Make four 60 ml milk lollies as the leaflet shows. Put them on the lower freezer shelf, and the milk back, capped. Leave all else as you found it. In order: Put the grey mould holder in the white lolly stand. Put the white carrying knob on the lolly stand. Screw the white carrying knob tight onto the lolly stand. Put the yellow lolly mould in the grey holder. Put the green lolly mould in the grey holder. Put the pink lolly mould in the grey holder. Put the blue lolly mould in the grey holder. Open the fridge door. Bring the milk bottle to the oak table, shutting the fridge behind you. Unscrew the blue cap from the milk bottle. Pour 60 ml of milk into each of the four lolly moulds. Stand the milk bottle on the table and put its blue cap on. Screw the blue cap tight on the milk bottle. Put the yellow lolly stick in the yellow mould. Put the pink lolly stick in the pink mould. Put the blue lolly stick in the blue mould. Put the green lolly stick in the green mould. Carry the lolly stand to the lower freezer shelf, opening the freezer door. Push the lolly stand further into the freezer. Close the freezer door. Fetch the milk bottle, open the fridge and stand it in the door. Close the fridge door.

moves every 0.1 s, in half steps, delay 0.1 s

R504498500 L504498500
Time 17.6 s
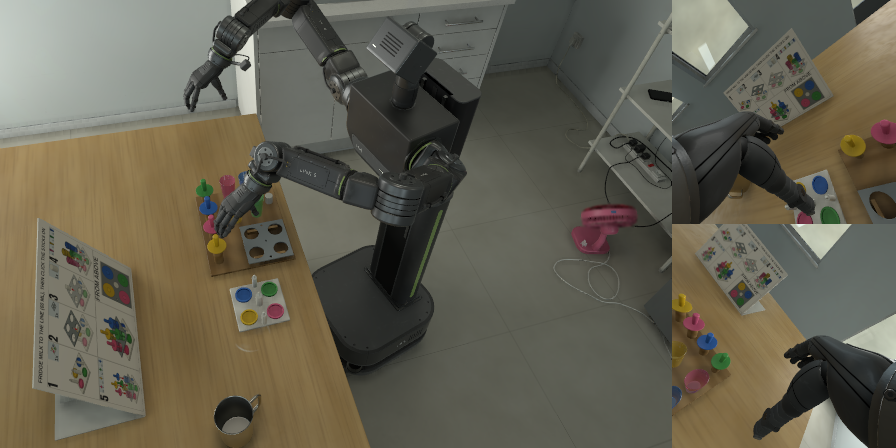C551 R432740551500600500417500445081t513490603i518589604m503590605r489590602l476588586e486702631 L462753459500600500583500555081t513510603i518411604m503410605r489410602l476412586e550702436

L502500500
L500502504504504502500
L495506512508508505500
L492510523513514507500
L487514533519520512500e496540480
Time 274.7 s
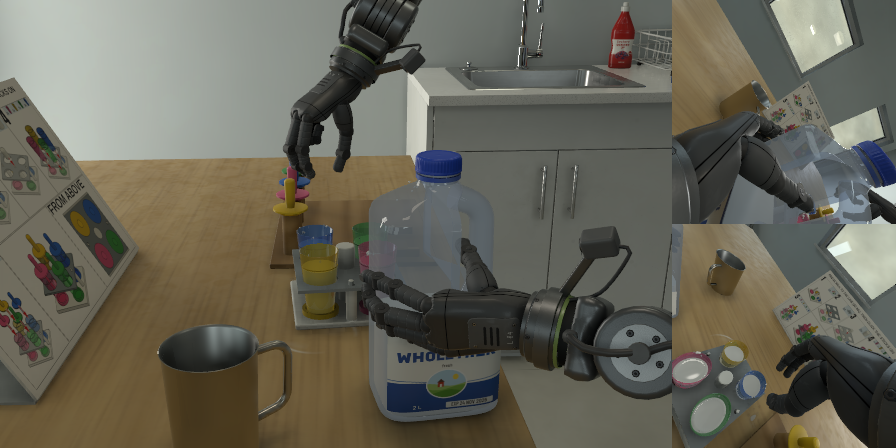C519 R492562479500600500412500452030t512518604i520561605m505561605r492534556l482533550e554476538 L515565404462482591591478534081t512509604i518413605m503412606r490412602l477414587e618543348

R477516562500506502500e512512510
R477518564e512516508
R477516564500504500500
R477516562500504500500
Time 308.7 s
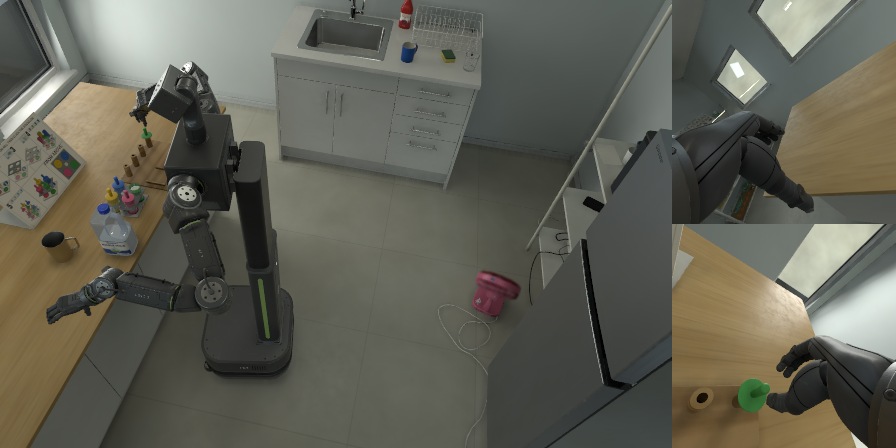C550 R298863695500600500431500573029t512519605i520560605m505561606r492534555l482533550e377779665 L325821422467594492591534524081t512508604i518413605m503412606r490412602l476413586e435791421

R502500499
R501508497
R501518497
R501532497
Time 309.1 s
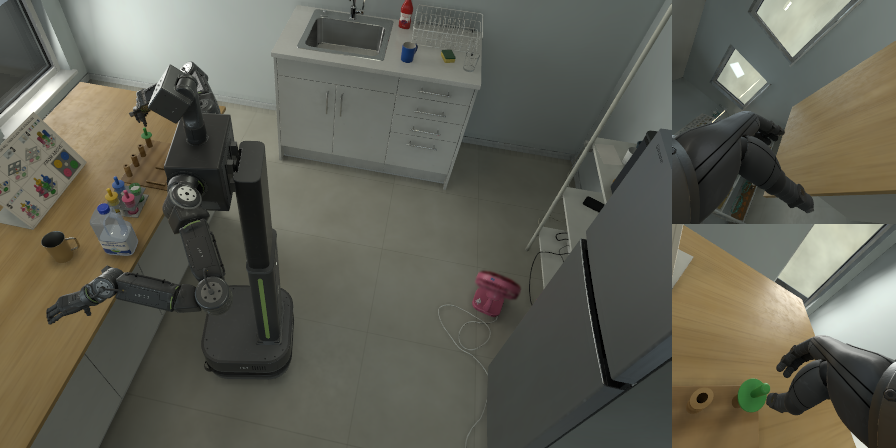C550 R298863695500600500431500573029t512519605i520560605m505561606r492534555l482533550e377779665 L325821422467594492591534524081t512508604i518413605m503412606r490412602l476413586e435791421

R502544499501502502500
R500550500
R502550499t500505500i500497501m500495500
R502542499t500506500i500496501m500494500
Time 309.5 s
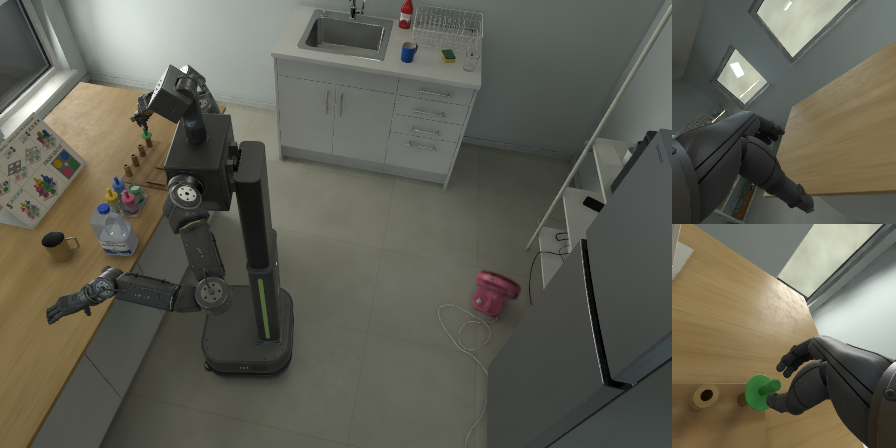C550 R298872695500600500432500573029t512519605i520560605m505561606r492534555l482533550e373784663 L325821422467594492591534524081t512508604i518413605m503412606r490412602l476413586e435791421

R502532499t500506500i500495500m500494500
R502520499t500505500i500492500m500494500
Rt500505500i500493500m500494500
Rt500506500i500493500m500494500
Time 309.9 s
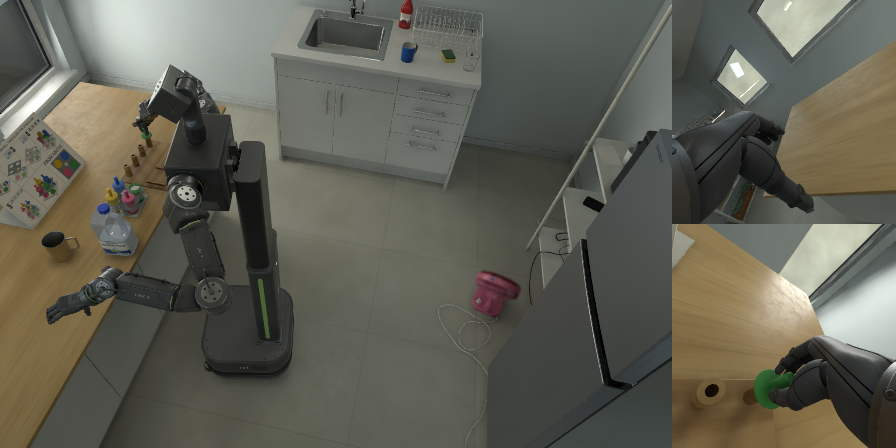C550 R298877695500600500432500573014t512526605i520553606m505553606r492534555l482533550e371787661 L325821422467594492591534524081t512508604i518413605m503412606r490412602l476413586e435791421

Rt500506499i500492499m500494499
Rt500501499i500492499m500498499
Rt501505498i500497498m500497498
Rt501511497i499497498m500496498r500500498l500500498
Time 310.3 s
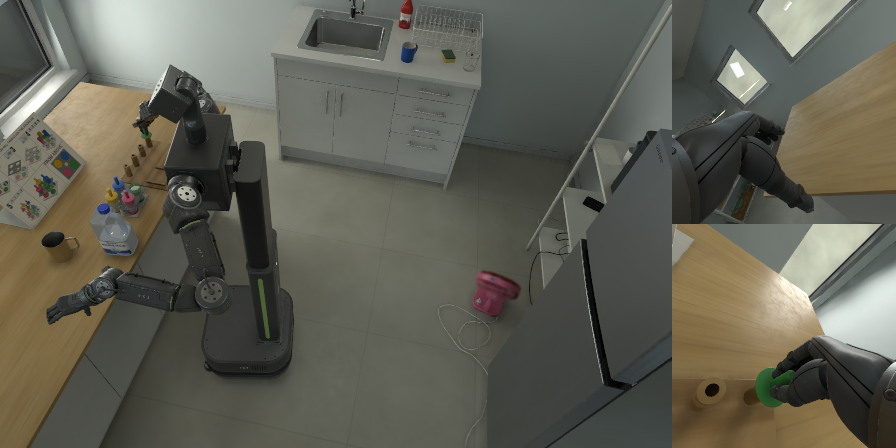C550 R298877695500600500432500573007t512528605i520547606m505548606r492534555l482533550e371787661 L325821422467594492591534524081t512508604i518413605m503412606r490412602l476413586e435791421

Rm500497499
Rr500500497
R502494499l501500498
R502482499t501508497m499496498r500500498
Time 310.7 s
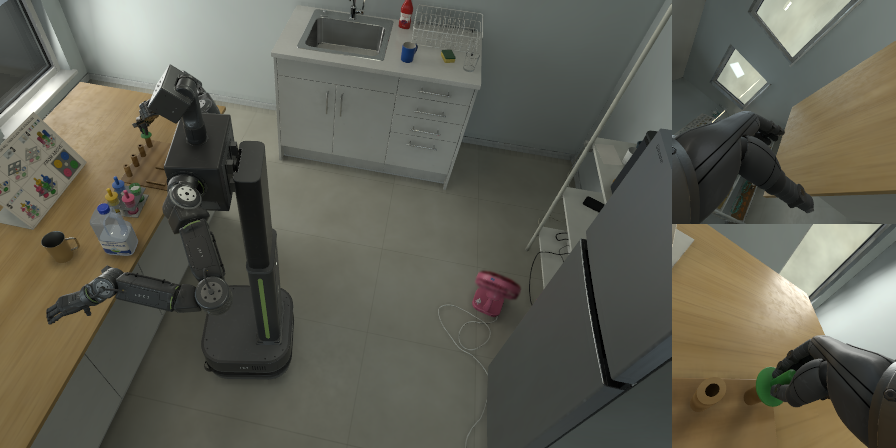C550 R298877695500600500432500573006t512530605i520548605m506549606r492534553l482533548e371787661 L325821422467594492591534524081t512508604i518413605m503412606r490412602l476413586e435791421

R502462499
R502434499i499495498r500500498l500500498
R504414498
R503412492500498500500t501509497m500496498r499500498
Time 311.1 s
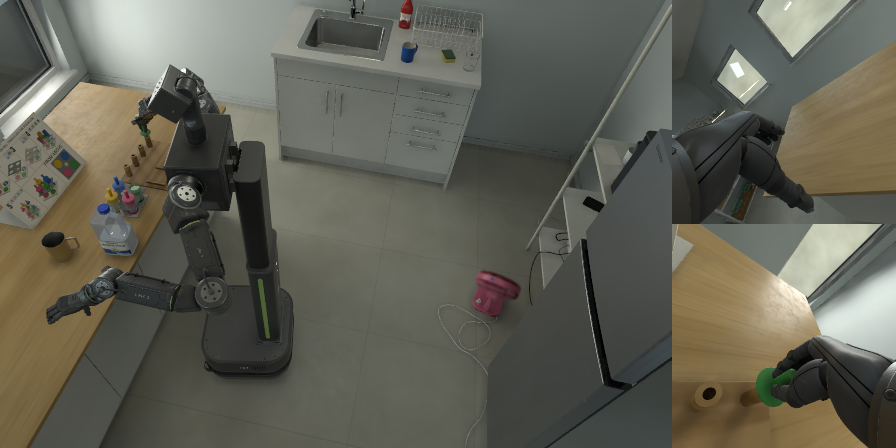C550 R298872695500600500432499573006t512530604i520548605m505548605r492534551l483533546e374784663 L324821422467594492591534524081t512508604i518413605m503412606r490412602l476413586e435791421

R506424480500496500500t502511497m500495498l500501499
R506444454500492500500i498494498r500501498l500501499
R509464426499486498500l500501499
R510480399499482498500r500501499l500501499e524484509
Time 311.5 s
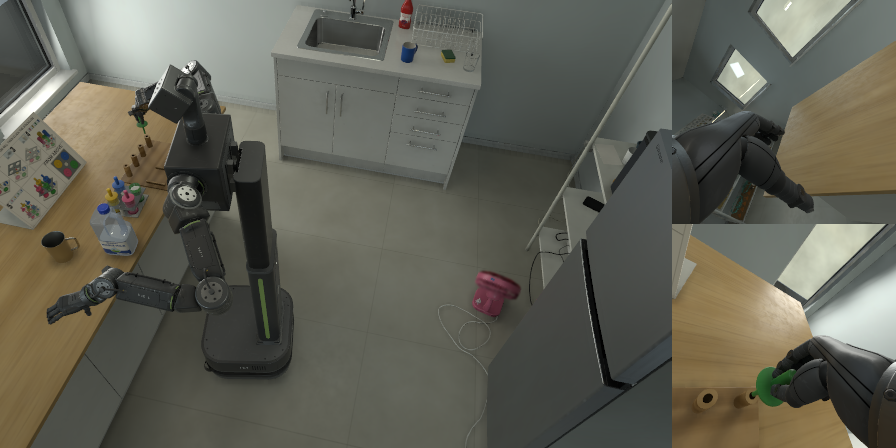C550 R298858691499600501430499572005t513530604i520548605m505548605r492534549l482534545e381778667 L325821422467594492591534524081t512508604i518413605m503412606r490412602l476413586e435791421

R513490382500478500500l500501499e516486506
R516496373498478501500e512492503
R517498370498476501500
R517498370497476499500t501511496r500501499
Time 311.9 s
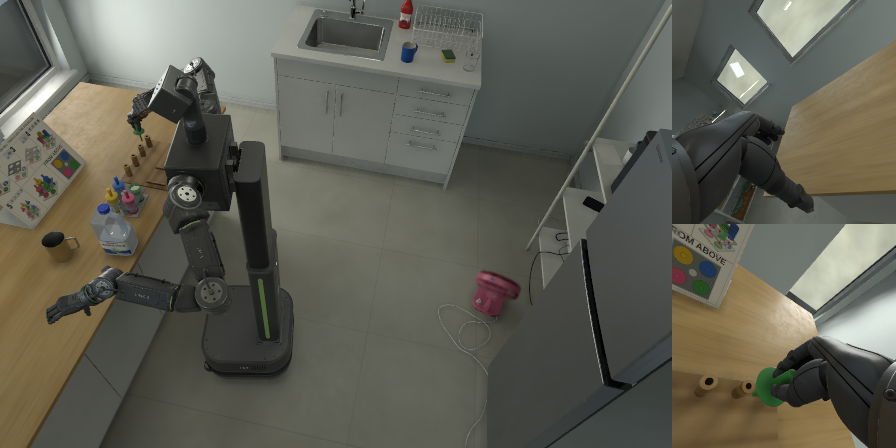C550 R300856673500600501422499563006t513530604i520548605m505548605r492535548l482535544e385775668 L324821422468594492591534524081t512508604i518413605m503412606r490412602l476413586e435791421

R516498373499476498500
R516498373499476498500
R515498371497476499500
R515498371498476501500
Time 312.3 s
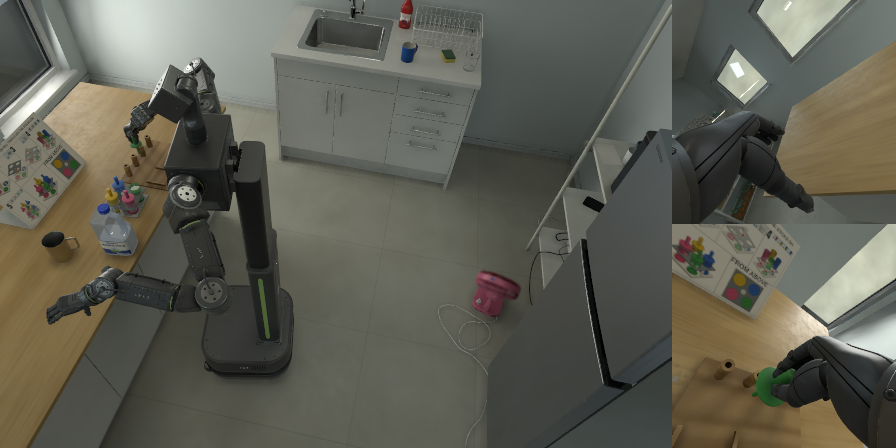C550 R303855650500600501414499552005t513530604i520548605m505548605r492535547l482535543e384776668 L325821422467594492591534524081t512508604i518413605m503412606r490412602l476413586e435791421

R515498371498478501500e459506487
R516498373498478501500e451506483
R514498375499478498500e445508479
R514500384499478498500e443508475
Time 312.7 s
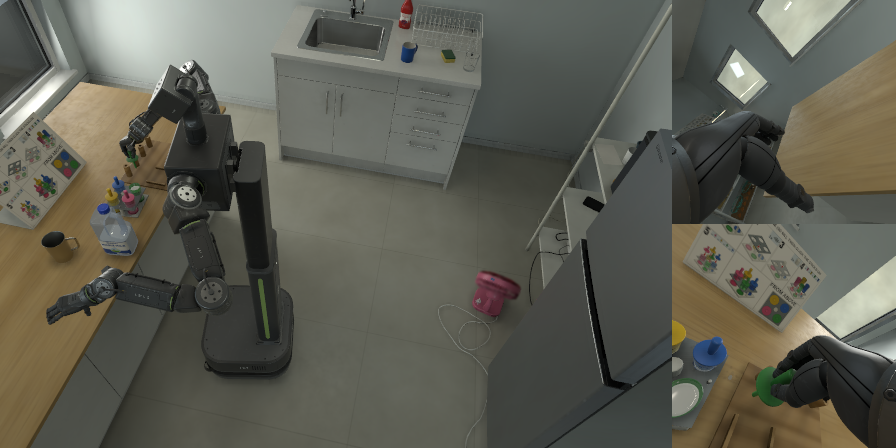C550 R305855627499600501408499539005t513530604i520548605m505548605r492536547l482535543e377778665 L325821422467594492591534524081t512508604i518413605m503412606r490412602l476413586e435791421

R512502400499482498500
R510506430498486501500
R507508457
hold
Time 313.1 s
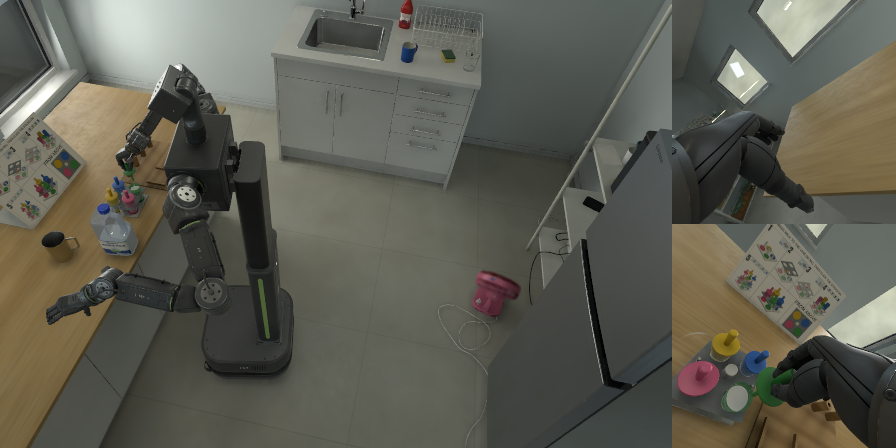C550 R307855609500600501404500528005t513530604i520548605m505548605r492536547l482535543e367779661 L324821422467594492591534524081t512508604i518413605m503412606r490412602l476413586e435791421

hold
hold
hold
hold
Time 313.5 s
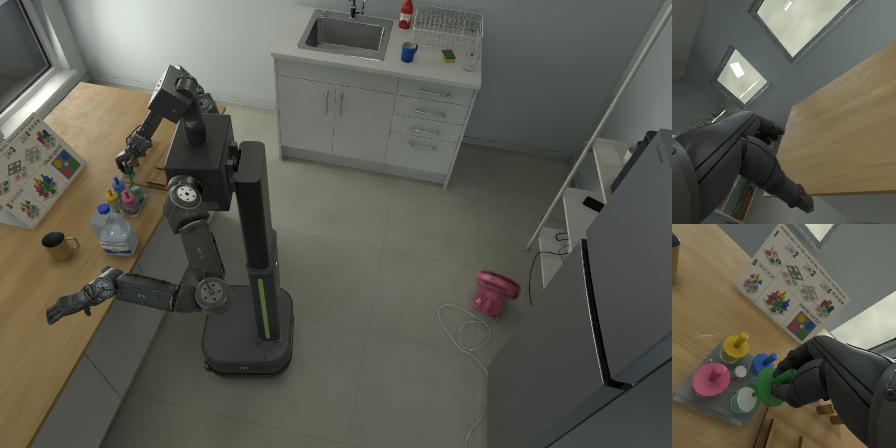C550 R307856607499600500404499527005t513530604i520548605m505548605r492536547l482535543e366780660 L325821422467594492591534524081t512508604i518413605m503412606r490412602l476413586e435791421

hold
hold
Rt500511497
hold
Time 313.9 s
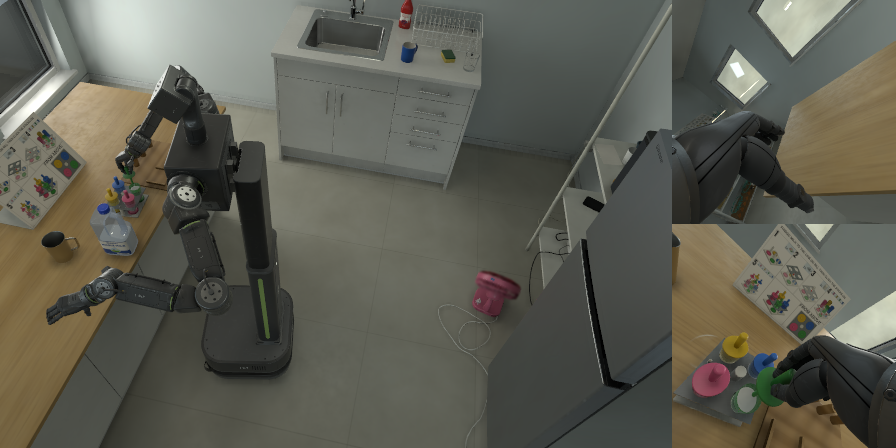C550 R307856607500600500404500527005t513530604i520548605m505548605r492536547l482535543e366780660 L325821422467594492591534524081t512508604i518413605m503412606r490412602l476413586e435791421

hold
hold
R503508503
R505518502501500502500
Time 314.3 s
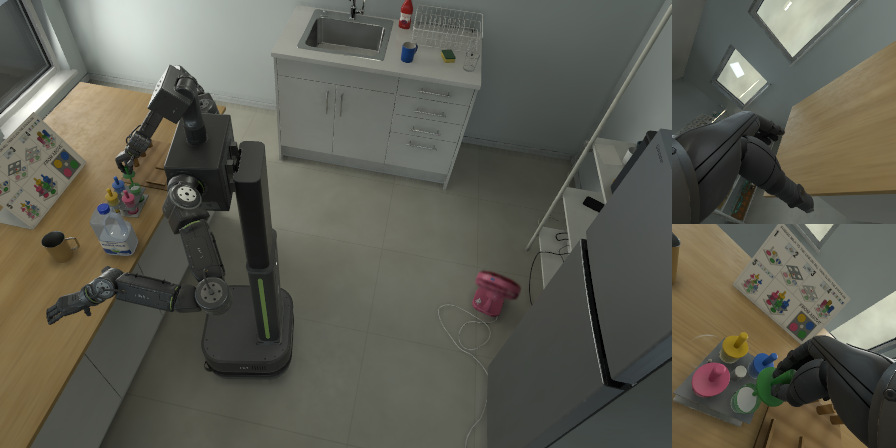C550 R307856607500600500404500527005t512530605i520548605m505548605r492536547l482535543e366780660 L325821422467594492591534524081t512508604i518413605m503412606r490412602l476413586e435791421

R505534502500500504500
R505548502501500506500
R505558502
R505560502
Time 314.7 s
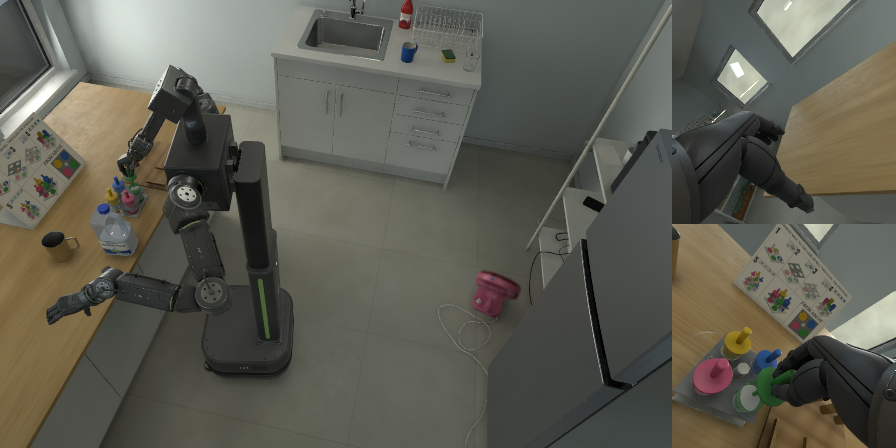C550 R308861607498600500404498527005t512530605i520548605m505548605r492536547l482535543e366783659 L325821422467594492591534524081t512508604i518413605m503412606r490412602l476413586e435791421

R503552501
R503544501e488518488
R503534501e489512490
R503526501
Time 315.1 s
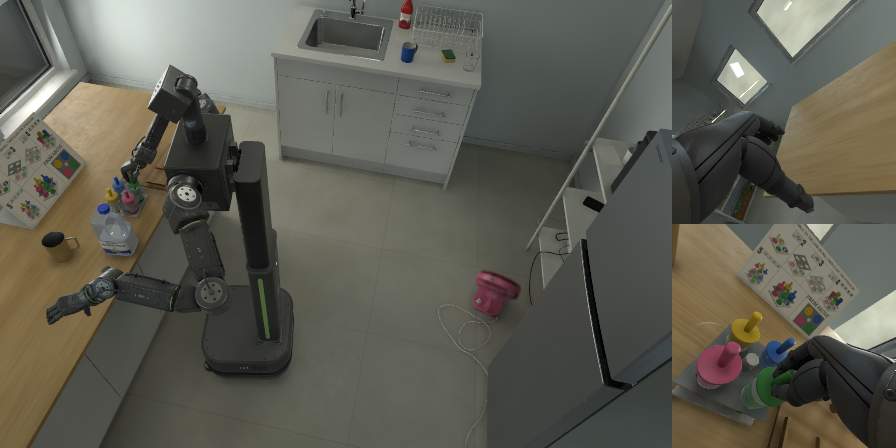C550 R308871607497600501404497527005t512530605i520548605m505548605r492536547l482535543e364788657 L325821422467594492591534524081t512508604i518413605m503412606r490412602l476413586e435791421

R502520499
R503518501
R503520503
R503520503500500500500
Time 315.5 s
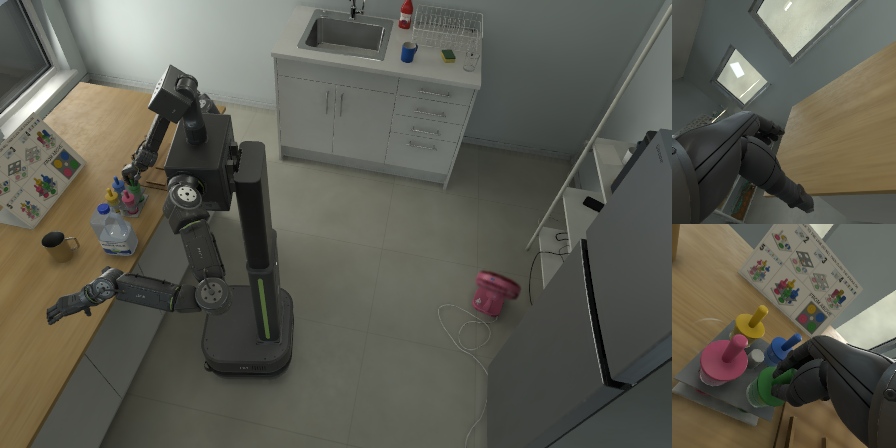C550 R308874607496600501404496527005t512530605i520548605m505548605r492536547l482535543e363789656 L325821422467594492591534524081t512508604i518413605m503412606r490412602l476413586e435791421

hold
hold
hold
hold
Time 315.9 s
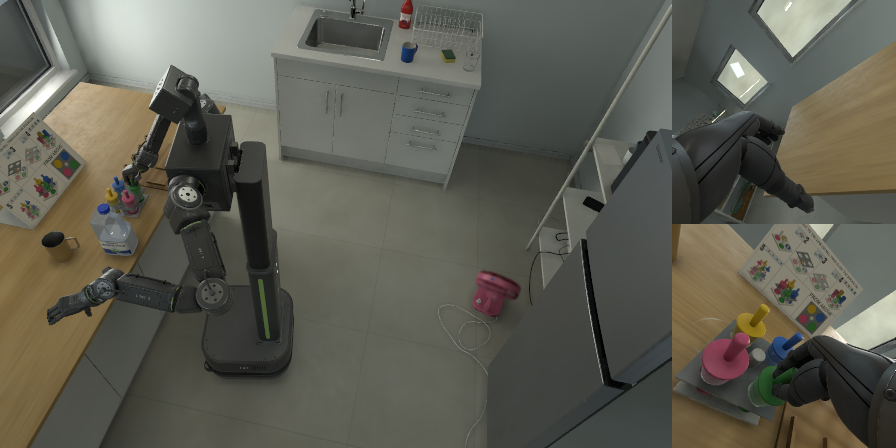C550 R308875607496600501404496527005t511531604i520548605m505548605r492536547l482535543e363790656 L325821421467594492591534524081t512508604i518413605m503412606r490412602l476413586e435791421

Lm500501500
Lt500501500i498499500m500515499r500506501l501502501
Li496498499m501537487r500526497l502518506
Lt500502500i495498499m502546467r501549478l505543498
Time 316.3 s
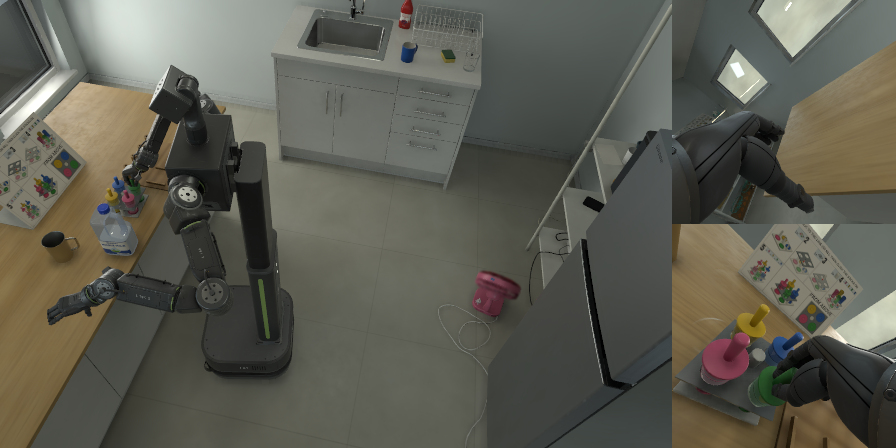C550 R308875607496600501404496527005t511531604i520548605m505548605r492536547l482535543e363790656 L325821421467594492591534524079t512509604i517413605m503423605r490417602l477415587e435791421

Lm502532461r501544457l506550475
Lm501513472r502523461l503532461
Lr501505477
Ll500500486
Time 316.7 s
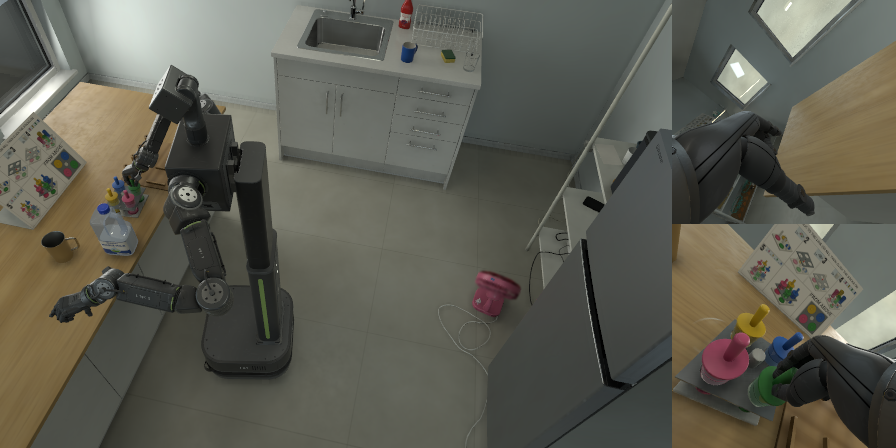C550 R308875607496600501404496527005t511531604i520548605m505548605r492536547l482535543e363790656 L325821421467594492591534524061t512510603i513411604m505463566r491466563l482468566e435791421

Lm500500499r500500498l500500495
R502514504 L504498494500498500500t500499500i500501500r500500499l500500497
R502512504 L513500479500492500500l501500498e513522514
R502506504t501505498i500497499m500497499 L531500451499482498500t500496501i500503501r500500499e526550530
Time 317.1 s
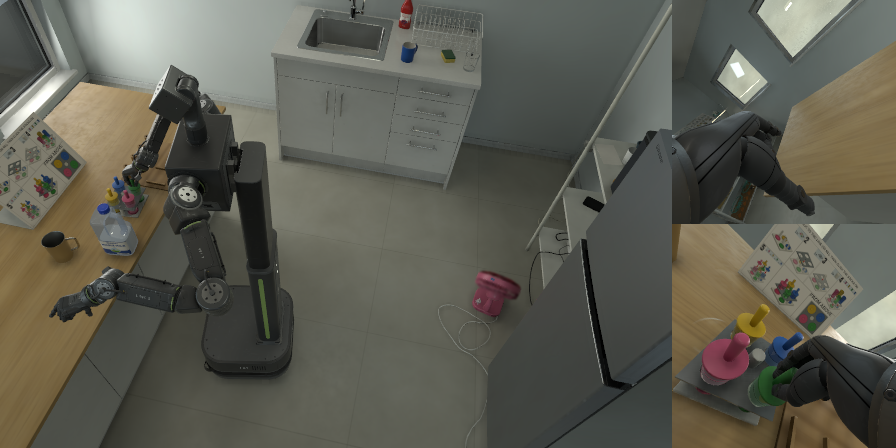C550 R308875607496600501404496527005t511531604i520548605m505548605r492536547l482535543e363790656 L325821421467594492591534524060t512510603i513411604m505463563r492466556l482468551e435791421

R503502503t500501500i500500501m500499500 L552500420499468498500t500498501i500502501e531582550
R503498501t500499500i500501500m500501500 L574500395501460497500t500497501i500504501e527600565
Rt500498500i499502500m500502500 L590502383501454497500e527586565
R503498501t500498500i500502499m500503500 L605504381503452497500t500497501i500502501e526562558
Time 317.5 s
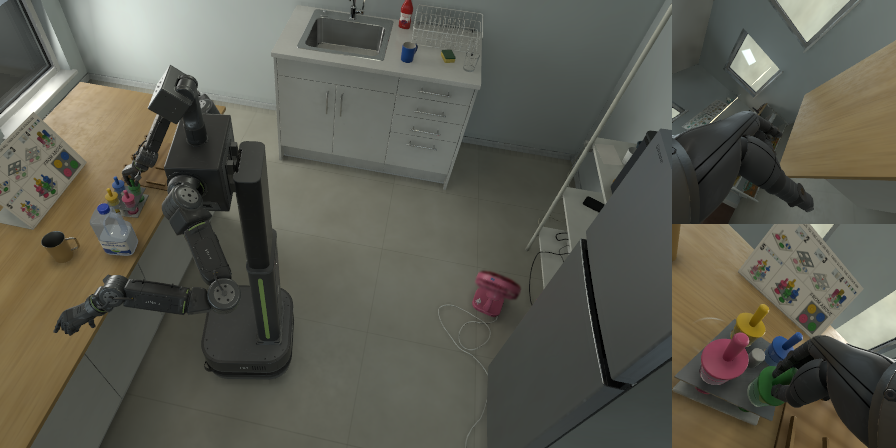C550 R308875607496600501404496527007t512530604i520549606m505549605r492536547l482535543e363789656 L333821408470594487586533539056t513507604i513415605m505463563r492467555l482468550e440803429

Rt500497500i500503500m500503500 L616504383501450497500t500490502i500508502m500500499r500500499l500499499e523550556
R503492501t500492500i500509499m500509500r500500502l500500501 L625502387501450497500t500498500i500503500r500499500l500499500e525536550
R503484501t501491500i500509500r500499503l501498503 L633502395501450497500t500498499i500502499e528522542
R503468501i500506500m500506500r500497504l500498504 L638502406501452497500t500500499i500500499r500500501l500500501e534508537
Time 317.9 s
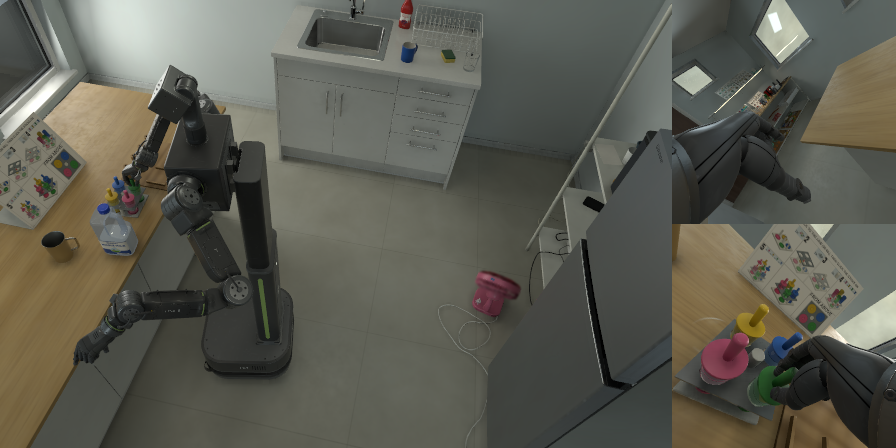C550 R308874607496600501404496527015t511525604i520553605m505554605r492535548l482535544e363789656 L352822387476595481572531562045t513500606i513422607m505463562r492466555l482467549e444813439

R503446501t501497500r500499505l500499502 L643502414501452497500t500498499i500502499
R502430499498498501500l500500501 L648502423501452497500t500496500i500504500
R500422496496498500500r500501503l500500501e517462519 L652502432501454497500t500498500
R497426488485496500500t500497500i500503500m500503500r500500502e522462519 L656500442501454497500t500487500i500514500m500500499r500500498l500500499
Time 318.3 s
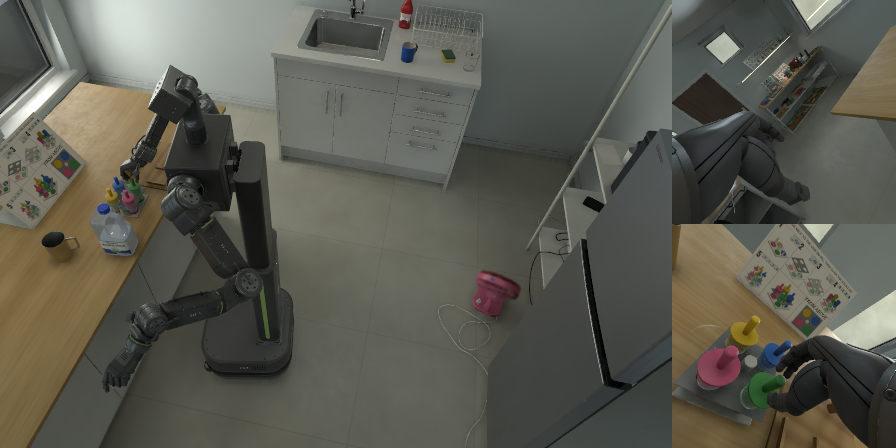C550 R308865607496600500404496527028t512519604i520559605m505559605r492534553l482533547e366784659 L380823370484596476549529582042t513499605i513424605m505463562r492466556l482467550e452814447

R493436479472494501500l500500501 L658500452501456497500t500498500i500503500m500500501r500500499l501500500e525504537
R489448470460492503500t500495500i500505500m500505500l501500501 L660500461501456497500t500497500i500502500m500500501e514514537
R486458464451490504500i500504500l501500502 L662500471501456497500r500500501e514514537
R485462461448488506500t500496500i500504500m500504500 L662500480501456497500t500497500i500502500e519504538
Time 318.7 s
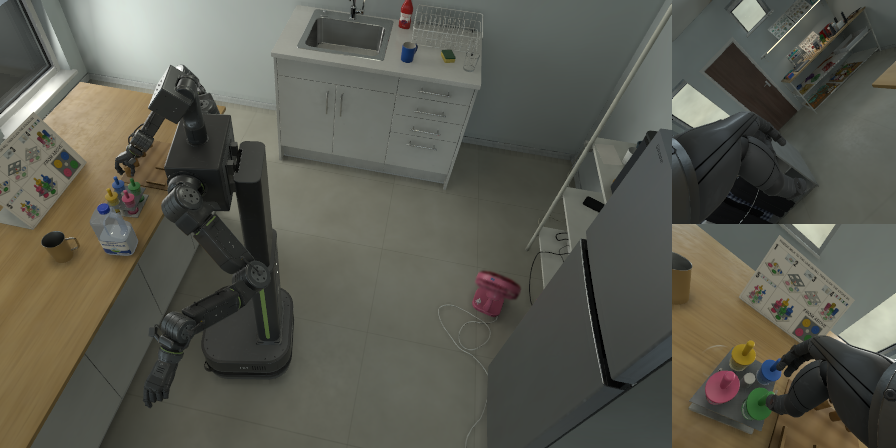C550 R307855603496599486403499524034t512516604i520563605m505563605r492534555l482533548e369780662 L404823362490596475529527592034t513493605i513430605m505463562r492466555l483467550e455815452

R484464459445488505500t500496500i500504500m500504500 L663502488503458497500t500497500e525496537
R485464456445488505500t500495500i500504500m500504500 L668502498504458498500t500492499i500510499m500500499r500500499l500500499
R485466456443488506500t500495500i500505500m500505500 L669500506502458499500t500499500i500502500m501500500r500500499l499500500
R485466456443486506500t500496500 L669500515502458499500t500498500i500502500r499500500
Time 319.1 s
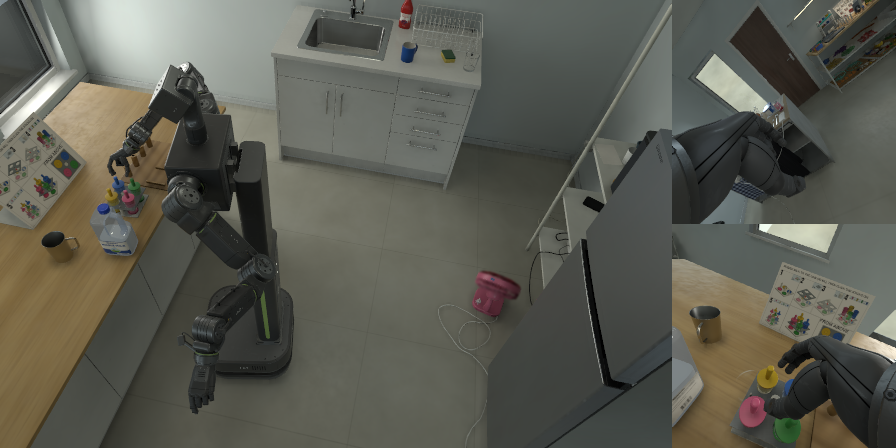C550 R304848595496590456401503516044t512511604i520568605m505568605r492534555l482533550e374779664 L433824360497597475505525597028t513489605i513434605m505463562r492466555l483467550e459815459

R483466457443486504500t500495500i500505500m500505500 L666500524501458497500t500499500i500499500r500500501e512504536
R483468457444488503500 L664500534501458497500t500499500i500501500l501500500e507510534
R480468456445488505500t500495500i500505500m500505500 L659500543502458499500t500493499i500507499m499500499r500500499l501500499
R481470454445488505500t500496500i500504500m500504500 L656502551502460499500t500498500i500501500m499500500r500500499l501500500
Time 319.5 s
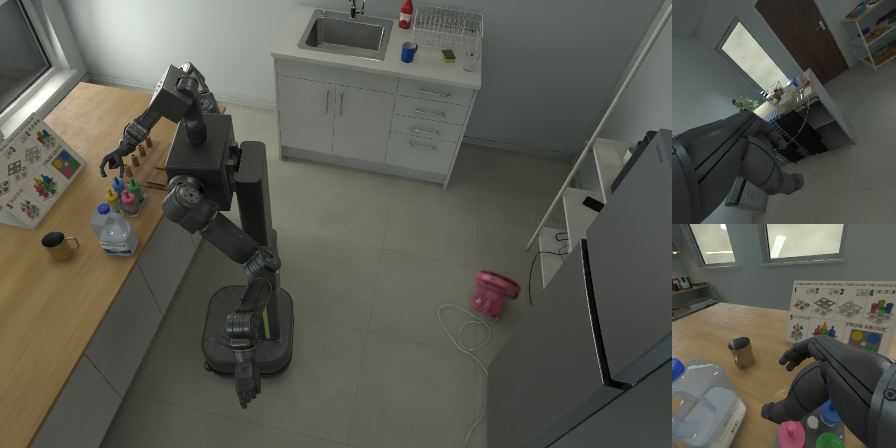C550 R301841586499569428400505507055t512505604i520574605m505574605r492534555l482533550e373779664 L462824364503597476481524595025t513487604i513435605m506463563r492466556l482467550e462815466

R481468454443488506500t500494500i500505500m500505500 L656500560504460498500t500494500i500504500e514496536
R482468455445488505500i500504500m500504500 L650500567504462498500t500501500i500497500r500500501e506504528
R482470455447488504500t500495500i500505500m500505500 L642500568502462499500i500498500e506502528
R485474461453490503500t500496500i500504500m500505500 L622500562502468499500e510496526
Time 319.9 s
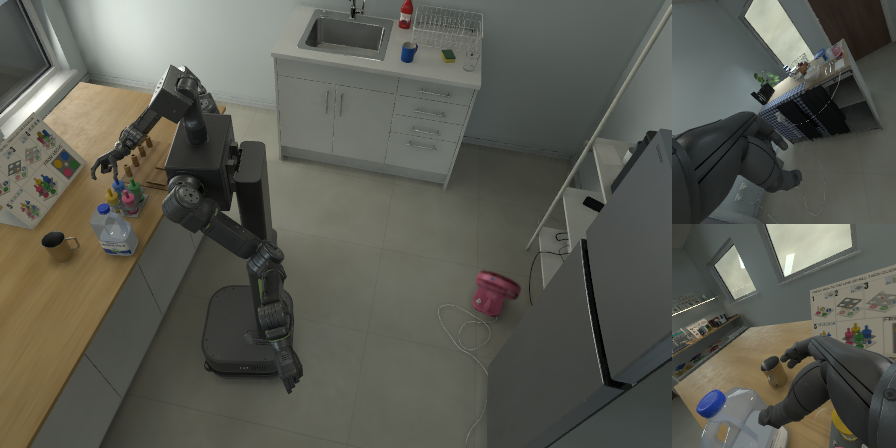C550 R298834576504538408400503497068t512499604i520580605m505580605r492534555l482533550e367783660 L493825376508598480457521588020t513483604i513438605m505464562r492466555l482467550e464815473

R489482470464492503500m500503500 L591498547501476497500
R492488482477496502500 L558498531501484497500
R496494491 L529498516
R498498496496500500500
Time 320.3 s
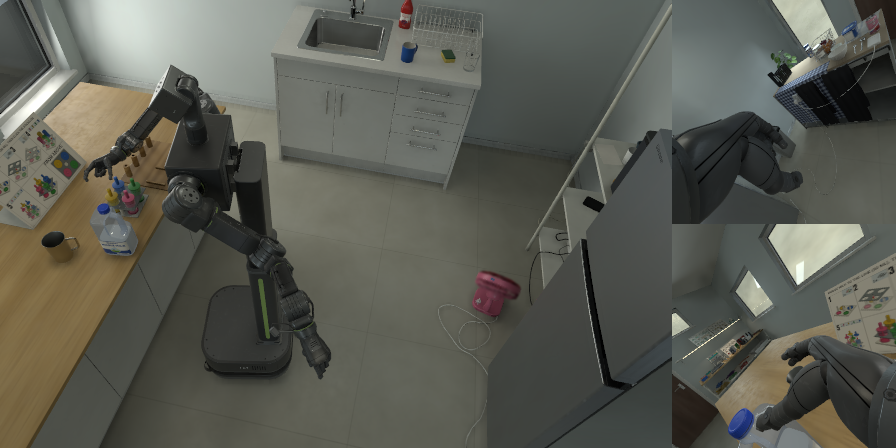C550 R296830571508520402400500492075t512495604i520583605m505583605r492534555l482533550e364786658 L507825384511598482446521581022t513485604i513437605m505463562r492466556l482467550e466814476

hold
hold
hold
hold
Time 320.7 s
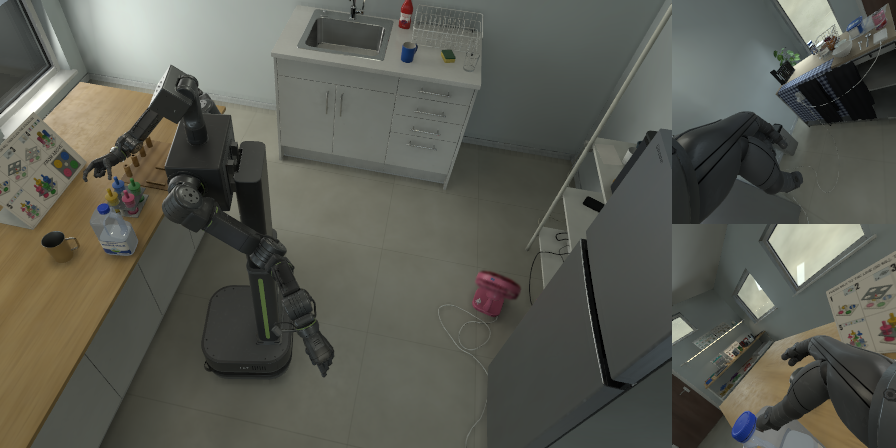C550 R296830570508518402400500492075t512495604i520583605m505583605r492534555l482533550e364787657 L509825384512598483444521580022t513485604i513437605m505463562r492466556l482467550e466814476

hold
R499500498 L499500498
R498500496
L499502498
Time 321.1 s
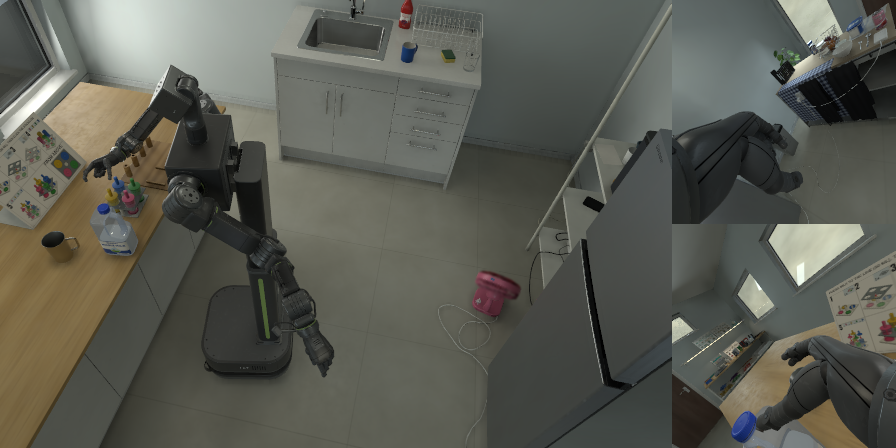C550 R296830570508518402400500492075t512495604i520583605m505583605r492534555l482533550e364787657 L509825384512598483444521580022t513485604i513437605m505463562r492466556l482467550e466814476

hold
hold
hold
hold
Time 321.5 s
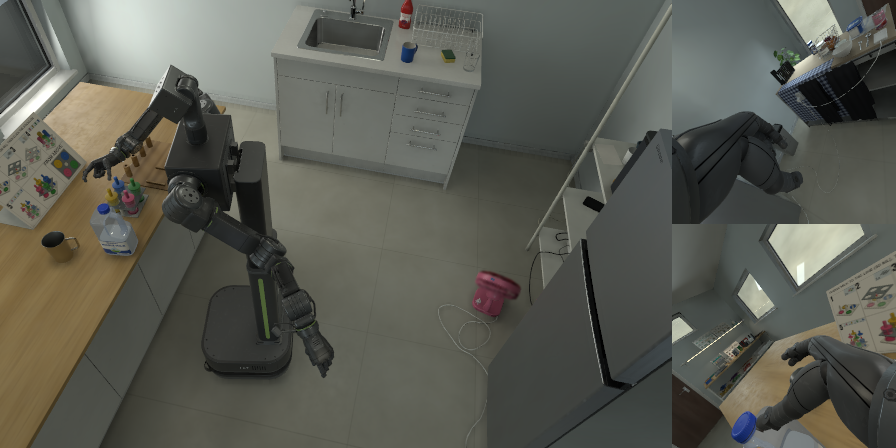C550 R296830570508518402400500492075t512495604i520583605m505583605r492534555l482533550e364787657 L508825384512598483444521580022t513485604i513437605m505463562r492466556l482467550e466814476

B499499494
B498498483
B496497472
L501498502 B495495461
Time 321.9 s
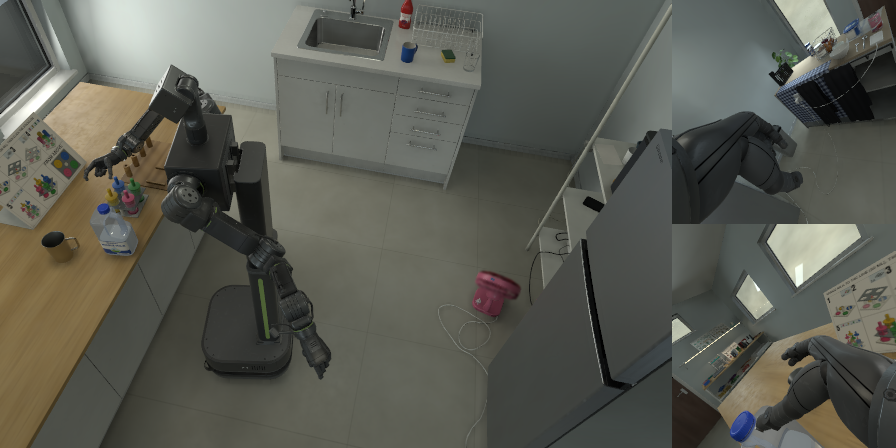C550 R297830575505518402400500495075t512495604i520583605m505583605r492534555l482533550e370787660 L503825381512598482447521582022t513485604i513437605m505463562r492466556l482467550e464814474

B493494451
B492493442
B491492435
B491492430
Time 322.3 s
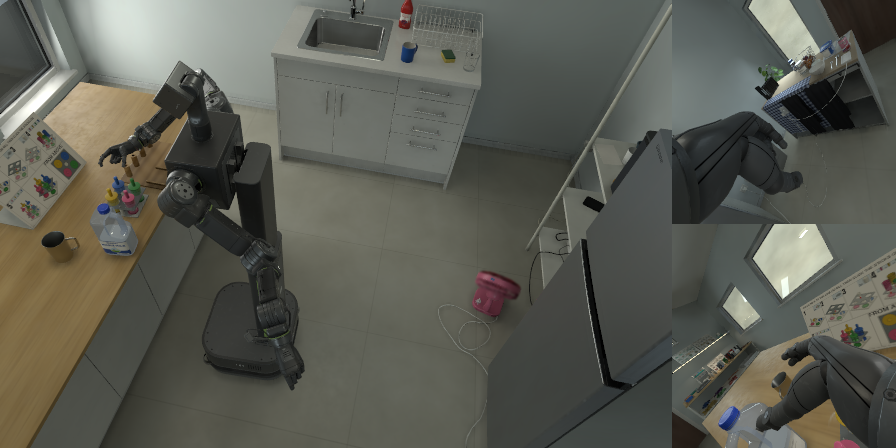C550 R306830593492518402400500509075t512495604i520583605m505583605r492534555l482533550e387787668 L484825374509598481459521589022t513485604i513437605m505463562r492466556l482467550e458814472

B490491426
B489491424
B489491424
B490491425
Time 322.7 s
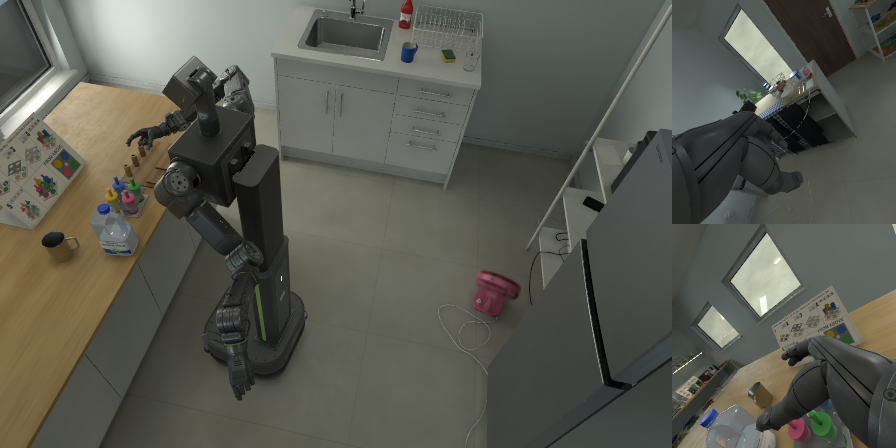C550 R325830621470518406405500531075t512495604i520583605m505583605r492534555l482533550e421787676 L450825368505598479480521596022t513485604i513437605m505463562r492466556l482467550e446814469

B490492428
B491493434
B492493441
B493493449
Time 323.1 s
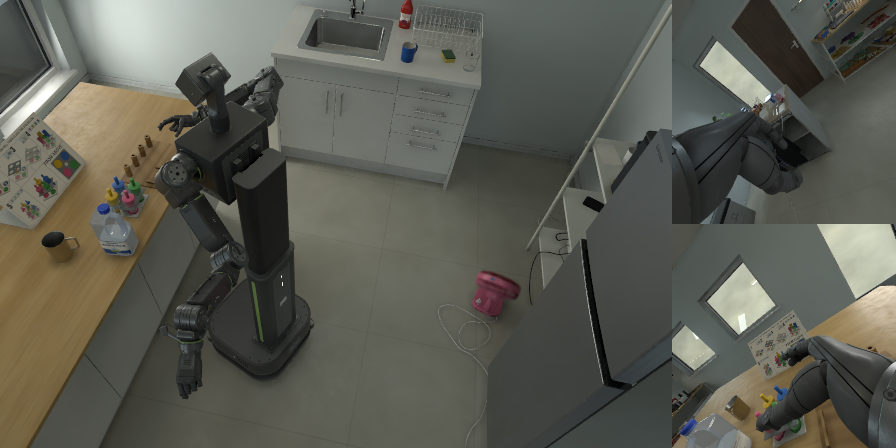C550 R350830644450518415414500551075t512495604i520583605m505583605r492534555l482533550e455787676 L416825370500598479501521598022t513485604i513437605m505463562r492466556l482467550e434814469

B495495459
B496497470
B497498481
B499499492
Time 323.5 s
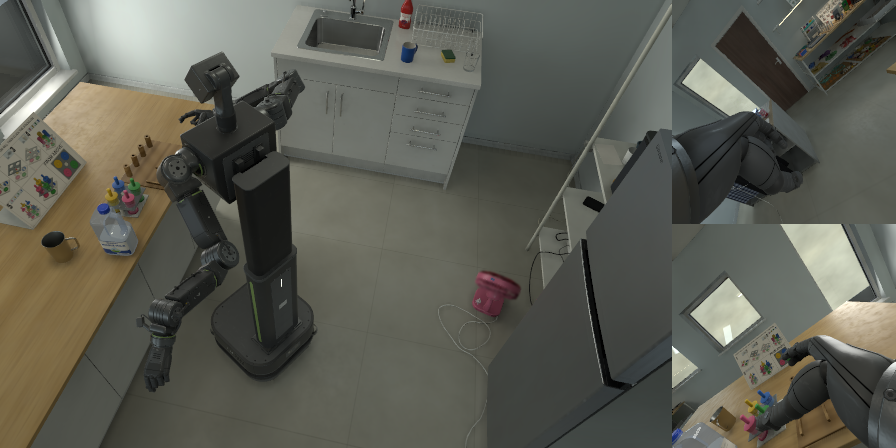C550 R367830655439518422421500562075t512495604i520583605m505583605r492534555l482533550e475787672 L397825374497598479514521597022t513485604i513437605m505463562r492466556l482467550e427814470

B500498493
B500497484
B500495472
B500493462
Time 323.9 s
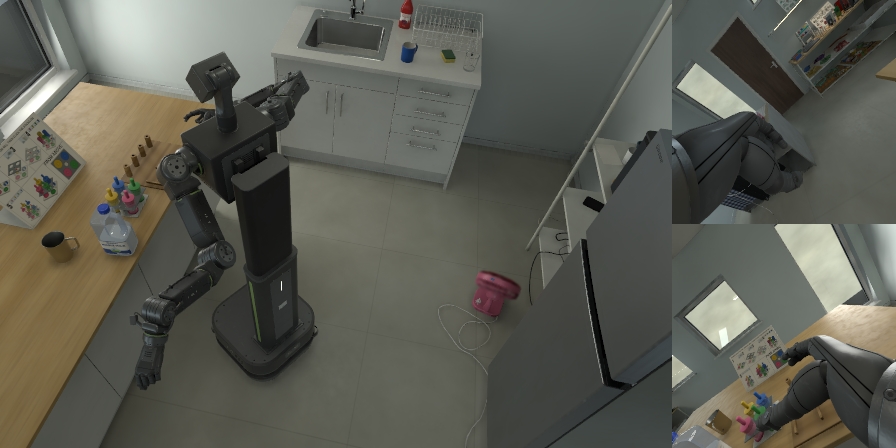C550 R371830657437518425424500564075t512495604i520583605m505583605r492534555l482533550e481787671 L390825376496598479517521596022t513485604i513437605m505463562r492466556l482467550e425814471

B499491452
B499490442
B499488435
B499487430
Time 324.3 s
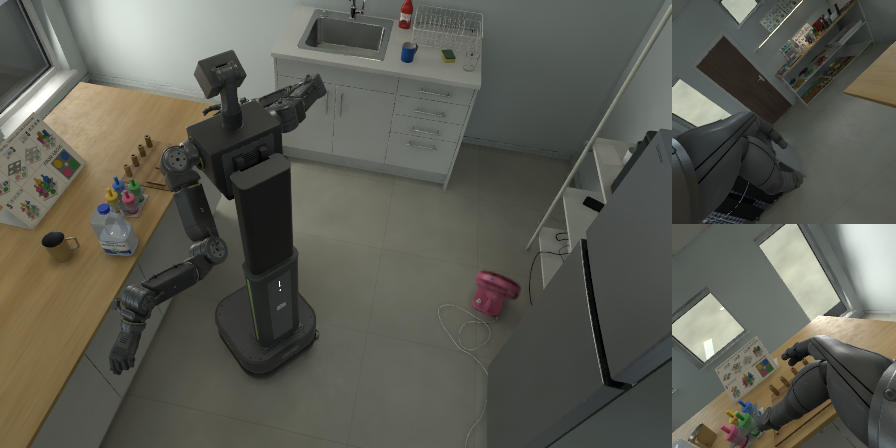C550 R390830669426518435434500575075t512495604i520583605m505583605r492534555l482533550e501787667 L369825387493598480531521593022t513485604i513437605m505463562r492466556l482467550e417814476

B499487426
B499487424
B498486423
B498486425
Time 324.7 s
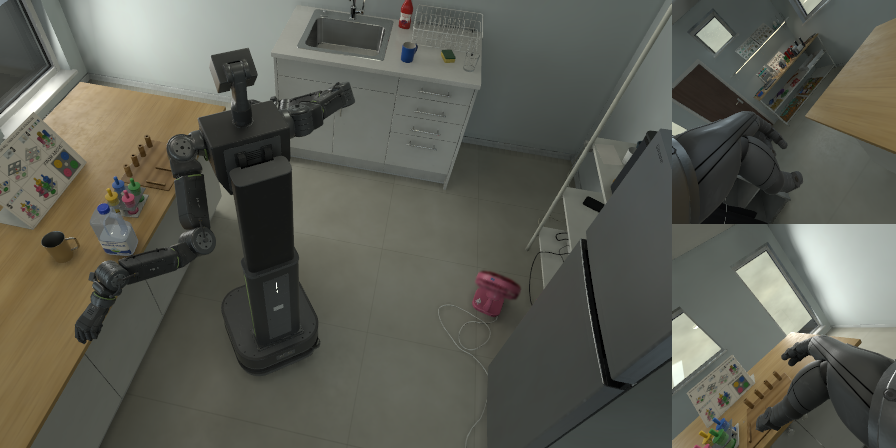C550 R423830680414518453452500588075t512495604i520583605m505583605r492534555l482533550e530787654 L339825410489598482551521583022t513485604i513437605m505463562r492466556l482467550e406814486

B499487429
B499489434
B499490441
B499491450
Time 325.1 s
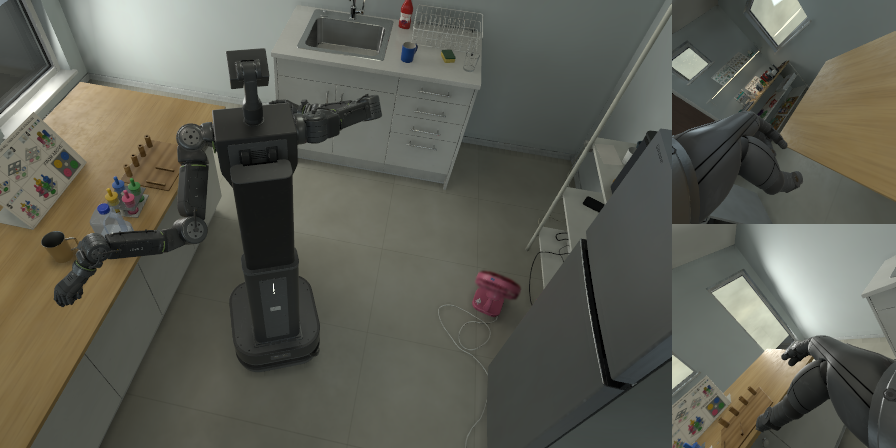C550 R457830684405518473472500596075t512495604i520583605m505583605r492534555l482533550e555787634 L317825439485598485568521570022t513485604i513437605m505463562r492466556l482467550e398814499

B500492459
B500494469
B500497481
B500499492
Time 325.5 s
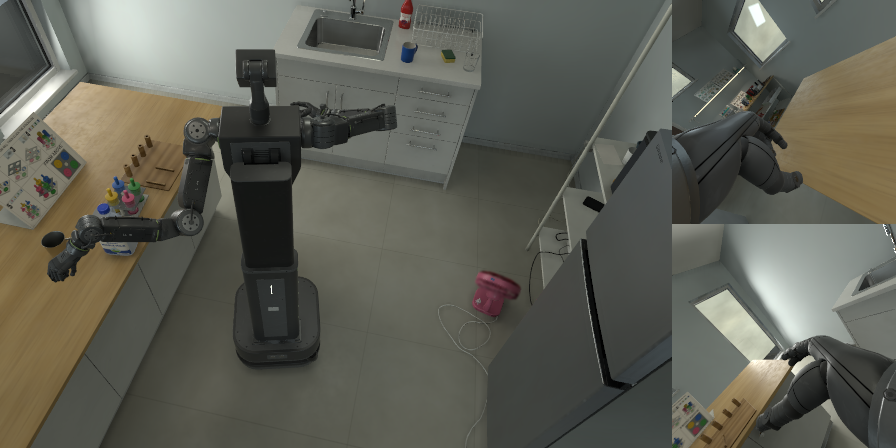C550 R478830682403518486486500599075t512495604i520583605m505583605r492534555l482533550e569787619 L305825459483598487577521560022t513485604i513437605m505463562r492466556l482467550e394814507

B501499493
B502498485
B503496473
B504495461
